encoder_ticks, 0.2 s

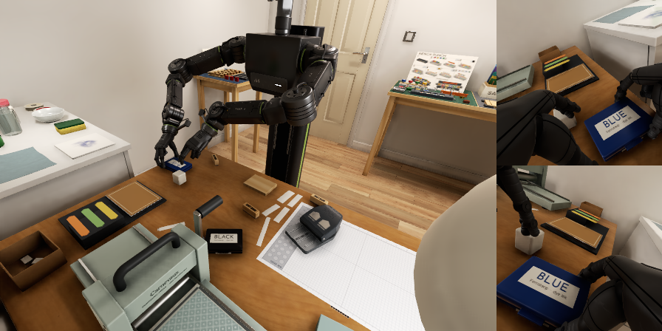R joints 62 49 -94 95 36 -28 73, 556 -149 15, 2 36 -93, 99 12 7, 64, tips 14 4 106, 20 80 106, 5 80 106, -9 35 47, -18 35 43. L joints 74 19 -102 99 29 -63 113, 523 -55 66, 4 -35 -93, -99 -11 0, 81, tips 13 9 104, 20 -88 105, 5 -88 105, -9 -34 55, -18 -32 50. Torso joints 686. Base. Camera 992 608 520, -66 -53 -53, -65 76 4
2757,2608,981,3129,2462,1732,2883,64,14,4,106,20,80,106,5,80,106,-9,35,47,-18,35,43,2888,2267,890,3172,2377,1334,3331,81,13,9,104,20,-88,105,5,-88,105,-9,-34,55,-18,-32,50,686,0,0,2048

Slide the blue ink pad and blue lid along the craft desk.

2713,2640,1017,3194,2392,1692,2939,48,16,48,95,19,55,105,5,59,103,-9,36,47,-18,35,43,2870,2253,886,3148,2359,1344,3336,81,13,9,104,20,-87,105,5,-88,105,-9,-34,55,-18,-32,50,686,0,0,2048
